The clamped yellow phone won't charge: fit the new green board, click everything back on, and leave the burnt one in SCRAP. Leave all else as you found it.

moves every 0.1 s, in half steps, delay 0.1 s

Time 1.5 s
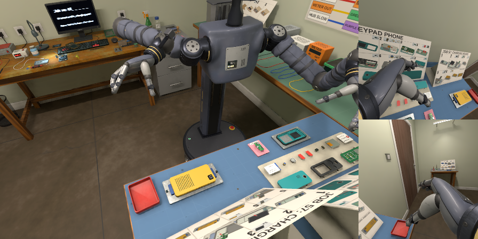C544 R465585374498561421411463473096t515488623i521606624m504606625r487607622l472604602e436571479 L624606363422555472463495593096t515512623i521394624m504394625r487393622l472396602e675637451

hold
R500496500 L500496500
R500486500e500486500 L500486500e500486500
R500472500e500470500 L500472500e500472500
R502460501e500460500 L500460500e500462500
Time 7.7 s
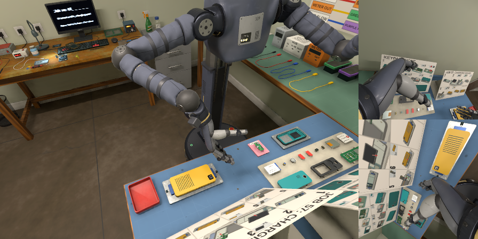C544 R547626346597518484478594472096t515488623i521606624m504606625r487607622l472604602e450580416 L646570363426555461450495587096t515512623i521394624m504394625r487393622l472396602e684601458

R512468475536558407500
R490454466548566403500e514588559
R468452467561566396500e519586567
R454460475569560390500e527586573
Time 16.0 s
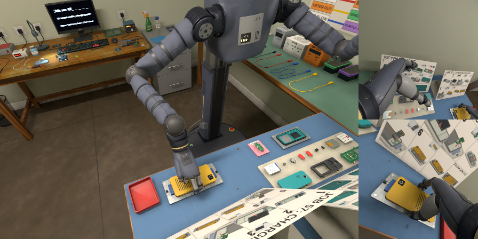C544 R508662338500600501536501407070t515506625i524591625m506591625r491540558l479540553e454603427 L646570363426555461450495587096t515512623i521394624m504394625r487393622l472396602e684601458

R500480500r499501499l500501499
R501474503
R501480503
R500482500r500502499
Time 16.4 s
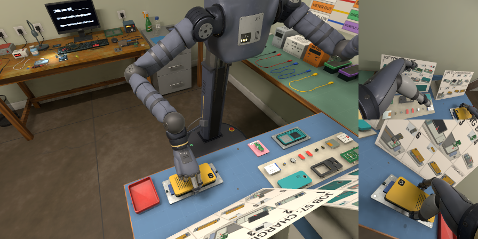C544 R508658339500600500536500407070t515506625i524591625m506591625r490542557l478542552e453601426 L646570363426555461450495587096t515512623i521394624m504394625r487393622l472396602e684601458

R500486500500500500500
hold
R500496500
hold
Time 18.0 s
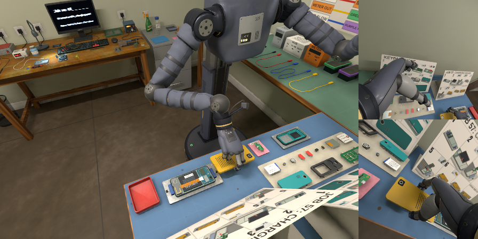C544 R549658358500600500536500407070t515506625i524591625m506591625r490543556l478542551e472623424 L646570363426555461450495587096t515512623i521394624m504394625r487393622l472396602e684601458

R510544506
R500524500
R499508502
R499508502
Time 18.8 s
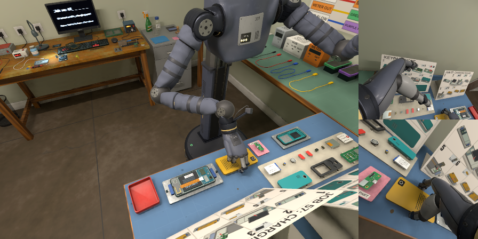C544 R554666360500600500536500407070t515505624i523590625m506590625r490543556l478542551e476627426 L646570363426555461450495587096t515512623i521394624m504394625r487393622l472396602e684601458

Rt500498500i501502500m500502500
Rt500497500i500503500m500503500
Rt500496500i500504500m500504500
Rt500489500i500508500m500510501r500498504l500499501
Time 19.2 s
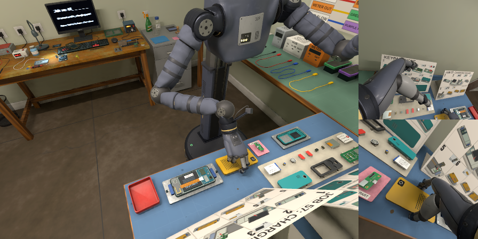C544 R554666360500600500536500407075t515503624i524593625m506593624r490543556l478542551e476627426 L646570363426555461450495587096t515512623i521394624m504394625r487393622l472396602e684601458

Rt500488499i500504500m500510500r500499503l501498505
Rt500490499m500510501r500498507l500499504
Rt500499500m501510500r500500504l500499503
R498504499t500503500r500499503l500500502
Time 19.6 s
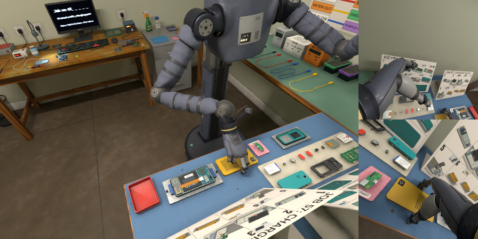C544 R554666361500600499536499407093t515491624i524598625m506600625r490541561l478540555e476627426 L646570363426555461450495587096t515512623i521394624m504394625r487393622l472396602e684601458

R498492499m501501500r500499504l501499504
R498474499t500505502i500498501m500495501r500499503
R500442500t500509502i499495501m500491501r499500500l501500500
R500424500t501500500i500501500m500496500r500500501l500500501
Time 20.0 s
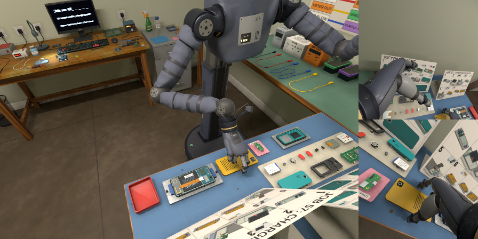C544 R554662361500600500536500407088t515496625i524597626m507601625r490540565l479539559e476627425 L646570363426555461450495587096t515512623i521394624m504394625r487393622l472396602e684601458

R500448500t500498499
R500482500
Ri500501500
hold
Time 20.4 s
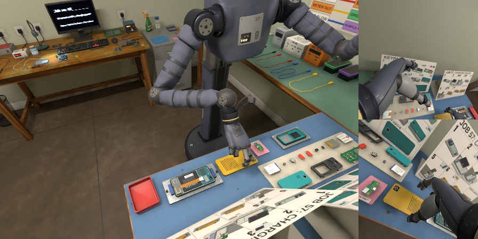C544 R554653361500600500536500407088t515496624i524599625m507598625r490540566l479539560e476625422 L646570363426555461450495587096t515512623i521394624m504394625r487393622l472396602e684601458

hold
Rt500499500i499501500m499494500
Rt500497500i496503500m498473493
Rt500494499i493505499m499452472
Rt500494499i493505498m500455455
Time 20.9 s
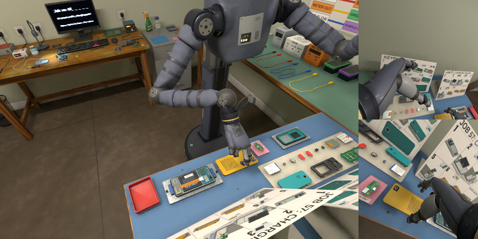C544 R554653361500600500536500407083t515493624i521602625m505580622r490540566l479539560e476625422 L646570363426555461450495587096t515512623i521394624m504394625r487393622l472396602e684601458

Rt500495499m503474459
Ri498502499m502494479
Rm500499492
Rm500499497
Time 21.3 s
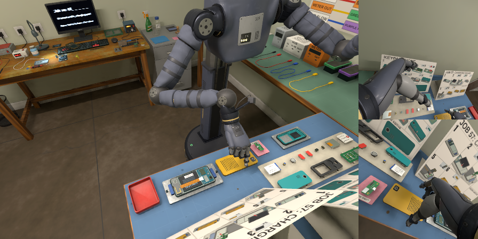C544 R554653361500600500536500407071t515488623i516603625m506544577r490540566l479539560e476625422 L646570363426555461450495587096t515512623i521394624m504394625r487393622l472396602e684601458

R496498500500498500500t500504501i499496501
R479492492500486500500t500512501i499488501
R462484485500470500500t500516500i500488500
R450486478498464499500t500513497i500492499
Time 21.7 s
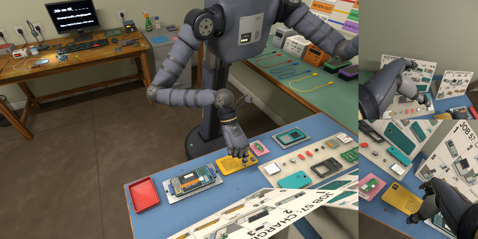C544 R551652359500600500543500410059t515496624i515594626m506543575r490540566l479539560e473623421 L646570363426555461450495587096t515512623i521394624m504394625r487393622l472396602e684601458

R445492475499462497500t500511492i500491489
R444496477501462498500t501512484i501488483
R444496477500462500500t501510486i501490484
R445498475498462499500t501511490i502491491
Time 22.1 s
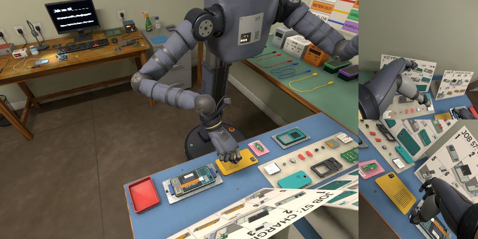C544 R539650354500600500567500426034t516513613i516579612m506543575r490540566l479539560e460608421 L646570363426555461450495587096t515512623i521394624m504394625r487393622l472396602e684601458

R445500475499462497500t500506498i500501500
R444500477501462498500t500507498i501493498m500500498r500500499l500500499
R444500477500462500500t500501499i500496499m500501500r499500500l501500500
R445500475500462500500t500502499i500496499r499500500
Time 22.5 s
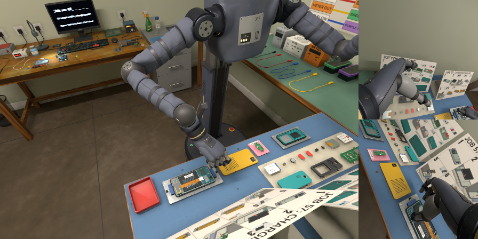C544 R527650349501600500586499448022t516522607i517573608m506543574r490540566l479539559e453595420 L646570363426555461450495587096t515512623i521394624m504394625r487393622l472396602e684601458

R445500475500462500500i500498501m500500501r500500501
R446500478501462498500t500502500
R446500478499462497500i500499500
R447500476498462499500t501507498i502492497m500500498r500500498l500500498
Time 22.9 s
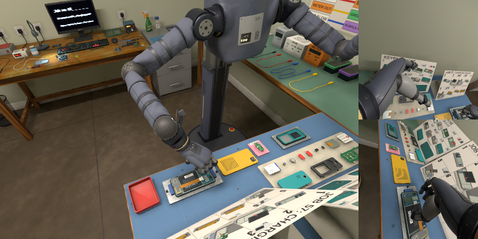C544 R515650344502600500597498474019t516523606i517570608m506543575r490540566l479539560e454594417 L646570363426555461450495587096t515512623i521394624m504394625r487393622l472396602e684601458

R445500475499462502500t500501500i500499500m500500499r500500499l499500500
R444502477500462500500m500500501l500500501
R446506478500460500500t500497501i499504501m500500501r500500501l500500501
R447514476499460502500
